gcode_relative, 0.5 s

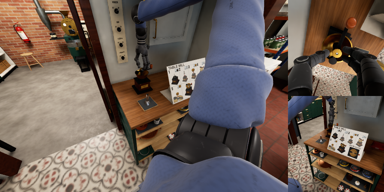R 681 -625 223, 1 1 -100, -100 4 -1, 38, tips 0 -31 177, 15 29 178, -15 29 178. Base. Head -46 40. Camera 114 -70 577, 53 -55 -65, -72 -70 0

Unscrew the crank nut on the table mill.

G91 G1 X-0.9 Y-2.1 Z-0.2 A0.4 B0.7 C-49.7 S37.6
